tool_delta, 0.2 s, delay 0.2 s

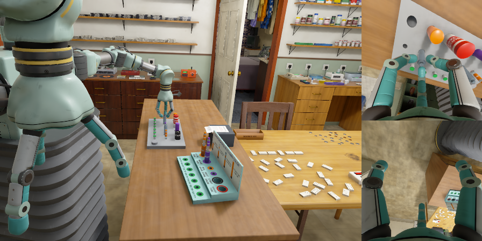R -154 211 289, 0 100 0, 17 0 99, 142, tips 0 -82 147, 71 41 147, -71 41 147. L -70 515 1358, 0 100 0, 85 0 -53, 24, tips 0 19 147, 17 -10 147, -17 -10 147. Base. Camera 592, 2 37 93, 100 -4 0

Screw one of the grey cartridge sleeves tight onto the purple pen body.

R500500500 L500500508500500500480t500490496i488507495m512507495 B500500500
